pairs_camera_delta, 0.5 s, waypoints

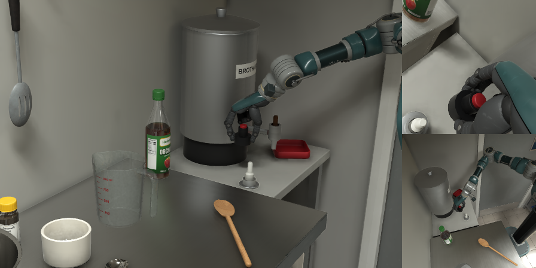R 118 7 1870, -4 94 34, -94 -15 31, 39, tips 15 21 124, 25 75 126, 6 74 125, -10 42 56, -22 42 51. Base. Camera 776, 3 -94 -35

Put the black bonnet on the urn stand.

position x=-73 y=+86 z=+5 rotation rx=+0.0 ry=+1.5 rz=+0.6 grip=-15 thumb thumb_x=+1 thumb_y=+22 thumb_z=-5 index index_x=-2 index_y=-13 index_z=-2 middle middle_x=+0 middle_y=-11 middle_z=-3 ring ring_x=+0 ring_y=+0 ring_z=+0 little little_x=+0 little_y=+0 little_z=+0 | base forward=+0 left=+0 turn_left=+0.0
